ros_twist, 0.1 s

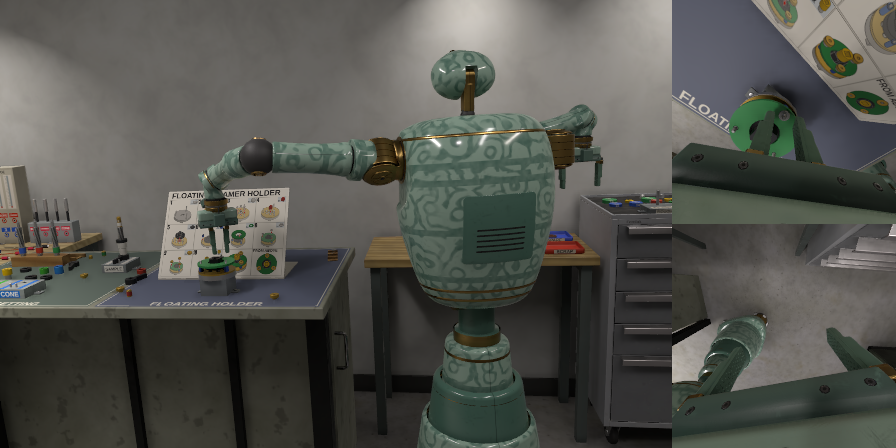R 320 -476 224, 0 0 -100, 0 -100 0, 110. L 270 690 118, 0 0 -100, 23 -97 0, 26. Base. Camera -1421 539 511, 97 -12 -20, -13 -99 -6

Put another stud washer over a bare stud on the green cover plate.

right_twist: {linear: {x: 0.000, y: 0.000, z: 0.000}, angular: {x: 0.00, y: 0.00, z: 0.00}}
right_gripper: {position: 0.110}
left_twist: {linear: {x: 0.032, y: -0.126, z: 0.092}, angular: {x: -0.01, y: 0.00, z: -0.09}}
left_gripper: {position: 0.026}
cmd_vel: {linear: {x: 0.000, y: 0.000}, angular: {z: 0.00}}
